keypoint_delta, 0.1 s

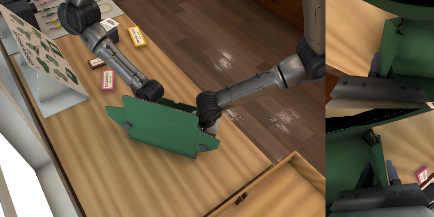R -83 829 572, -31 94 11, -89 -33 31, 35. L 155 821 492, 0 100 -1, -95 0 32, 9. Base. Camera 858, 2 80 60, 100 -2 0

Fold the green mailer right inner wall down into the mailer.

R496511502494499501502502499 L502499499503501499495501502 B500500500
